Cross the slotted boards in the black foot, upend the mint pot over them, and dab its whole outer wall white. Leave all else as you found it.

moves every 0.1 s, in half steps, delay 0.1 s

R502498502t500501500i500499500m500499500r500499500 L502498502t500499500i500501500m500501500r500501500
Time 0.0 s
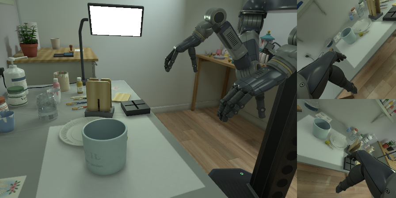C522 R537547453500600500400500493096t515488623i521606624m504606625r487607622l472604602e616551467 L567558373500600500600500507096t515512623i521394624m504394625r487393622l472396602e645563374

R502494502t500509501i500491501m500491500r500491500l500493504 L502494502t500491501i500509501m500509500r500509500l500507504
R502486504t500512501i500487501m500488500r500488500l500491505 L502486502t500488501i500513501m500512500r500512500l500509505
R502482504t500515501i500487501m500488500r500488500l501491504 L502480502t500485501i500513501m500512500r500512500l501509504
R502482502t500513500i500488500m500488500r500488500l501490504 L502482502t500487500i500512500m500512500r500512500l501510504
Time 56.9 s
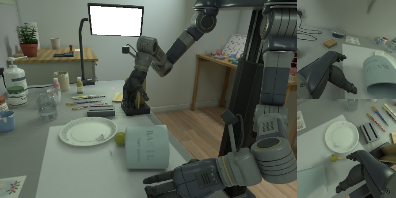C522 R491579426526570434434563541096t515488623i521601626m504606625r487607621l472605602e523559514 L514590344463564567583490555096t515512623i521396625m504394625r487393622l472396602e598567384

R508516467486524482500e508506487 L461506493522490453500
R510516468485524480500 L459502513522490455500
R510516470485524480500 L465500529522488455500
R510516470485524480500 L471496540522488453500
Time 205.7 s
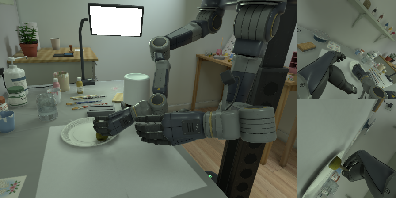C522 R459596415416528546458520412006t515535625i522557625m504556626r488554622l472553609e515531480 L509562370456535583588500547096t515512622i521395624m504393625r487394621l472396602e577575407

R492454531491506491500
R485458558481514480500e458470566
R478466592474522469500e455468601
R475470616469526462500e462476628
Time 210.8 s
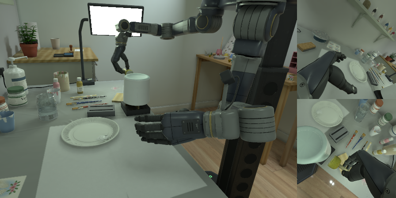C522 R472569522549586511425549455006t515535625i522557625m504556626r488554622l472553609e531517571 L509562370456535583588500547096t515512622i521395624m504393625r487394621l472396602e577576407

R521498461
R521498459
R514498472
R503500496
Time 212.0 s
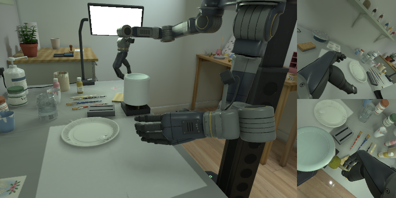C522 R475575516548587512425548455006t516535625i522557625m504556626r487554621l472553609e531520570 L509562370456535583588500547096t515512622i521395624m504393625r487394621l472396602e577575407

R499542506
R507532491
R510510483
R503498494t501519493
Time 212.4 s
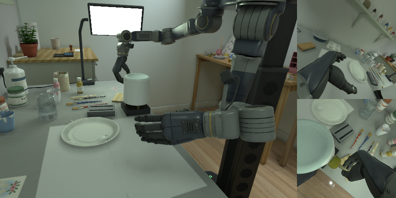C522 R475581515548587512425548454006t516535625i522557625m504556626r487554621l472553609e531524569 L509562370456535583588500547096t515512622i521395624m504393625r487394621l472396602e577575407

R496502513
R496524515e502504500
R501542506
R507532491
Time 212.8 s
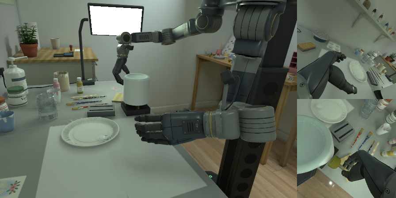C522 R474586517549587512425548454006t516535625i522557625m504556626r487554621l472553609e532525569 L509562370456535583588500547096t515512622i521395624m504393625r487394621l472396602e577575407

R510510483
R503498494
R496500513
R494522515
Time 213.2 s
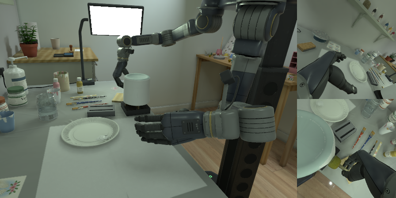C522 R475588516548587512425548454006t516535625i522557625m504556626r487554621l472553609e532526568 L509562370456535583588500547096t515512622i521395624m504393625r487394621l472396602e577575407

R499544506
R507534491
R510510483
R500496502e496492501
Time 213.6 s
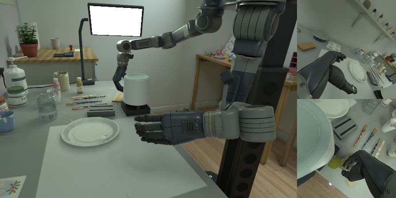C522 R475594515548587512425548455006t516535625i522557625m504556626r487554621l472553609e532530567 L509562370456535583588500547096t515512622i521395624m504393625r487394621l472396602e577575407

R483494526502496502500
R456486518506488511500
R433474484511478523500
R420466444516470532500
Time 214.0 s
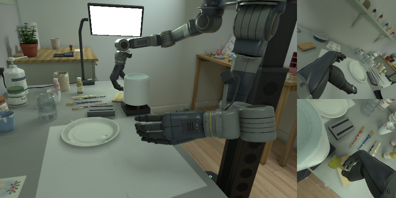C522 R466592517540590519425544450006t516535625i522557625m504556626r487554621l472553609e528526565 L509562370456535583588500547096t515512622i521395624m504393625r487394621l472396602e577575407

R420464412519466540500e435470448
R435468387520466542500e438472442
R451474375520466542500e441476433
R471482367522466544500t500519493i498486494m501496498r500498499e446482424
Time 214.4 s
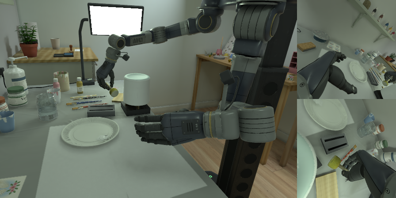C522 R451586499510592537428532438006t516535625i522557625m504556626r487554621l472553609e518522556 L509562370456535583588500547096t515512622i521395624m504393625r487394621l472396602e577575407

R486488363522468544500e451490416
R498494361522468544500e458498409
R508500362522470544500i500487495m500497498r501499500e464504398
R520504362524470543500e471504385
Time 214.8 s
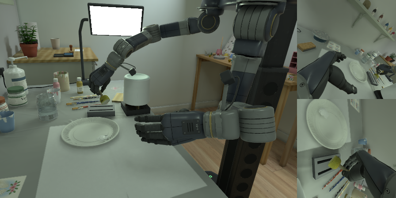C522 R446583466466580550437521425006t515535625i520557625m505556625r487554621l472553609e505519532 L509562370456535583588500547096t515512622i521395624m504393625r487394621l472396602e577575407

R527508363524470543500e482510377
R533512367524470543500e495518370
R540518370526472543500e510522364
R544520373528472543500e526524359
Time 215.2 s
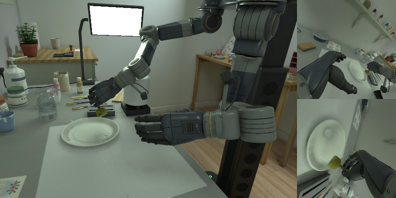C522 R452585436433553552449518416006t515535625i521557625m504556625r488555622l472553609e504522504 L509562370456535583588500547096t515512622i521395624m504393625r487394621l472396602e577575407

R547524381527474539500e541528368
R537532412520480530500e545530397
R526540448512486519500
R512540480505492509500
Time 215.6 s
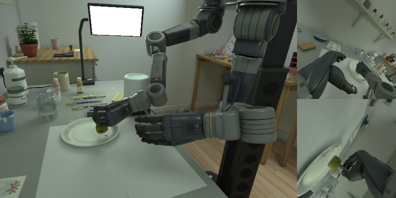C522 R459591416417528547457521412006t515535625i521557625m504556625r488555622l472553609e513528481 L509562370455534583588500547096t515512622i521395624m504393625r487394621l472396602e577575407

R504536498
R501520504
R502506502
Rt502519493r500497499
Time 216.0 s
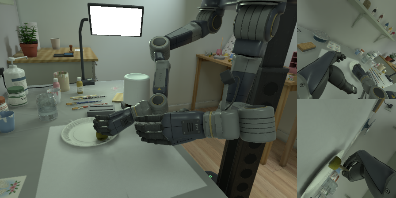C522 R459596415415526546458521412006t515535625i521557625m504556625r488555622l472553609e515532479 L509562370456535583588500547096t515512622i521395624m504393625r487394621l472396602e577575407

hold
hold
hold
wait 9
R502480502
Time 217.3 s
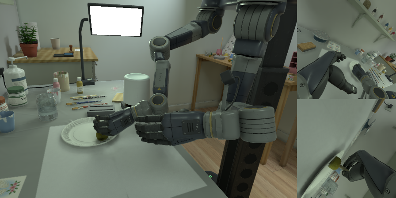C522 R459596415415527546458521412006t515535625i521557625m504556625r487555622l472553609e515532479 L509562370456535583588500547096t515512622i521395624m504393625r487394621l472396602e577575407

R501462506498502498500
R495452527491508493500
R491452552480514484500e460468562
R487460582471522476500e457472590
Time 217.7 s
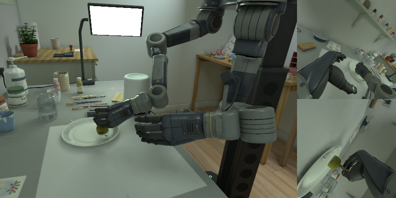C522 R458588421420535548455517412006t515535625i521557625m504556625r487554622l472553609e509526488 L509562370456534583588500547096t515512622i521395624m504393625r487394621l472396602e577575407

R483470605466526470500t503520493m500497499r501497499e464482614
R481476615465528466500e476488628
R481480619467530464500e491492630
R484482621469532462500e502490625
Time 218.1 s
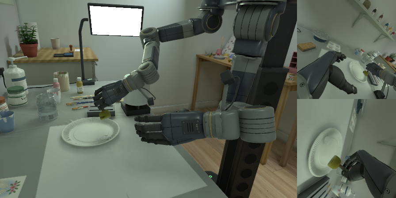C522 R455584445443565550440509420006t516535625i521557625m504556625r488554622l472553609e503523515 L509562370456535583588500547096t515512622i521395624m504393625r487394621l472396602e577575407

R486482623473532461500
R488484627475532461500
R490484628475532461500e534494606
R493486630477534461500e539490596
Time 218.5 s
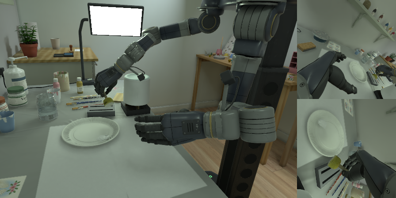C522 R453581471477587544426514434006t516535625i521557625m504556625r488554622l472553609e509522541 L509562370456535583588500547096t515512622i521395624m504393625r487394621l472396602e577575407

R497484630479534460500e541492583
R503486629481536460500e544496573
R511486630481538460500e542494563
R523484628483538460500
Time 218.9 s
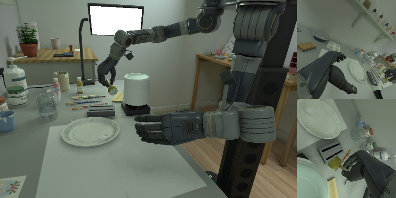C522 R455579499515594530417528452006t516535625i521557625m504556625r488554622l472553609e518520558 L509562370456535583588500547096t515512622i521395624m504393625r487394621l472396602e577575407

R534482623485538462500
R557478610485540464500
R579476593487542463500e555496549
R599474562489542465500e559496547
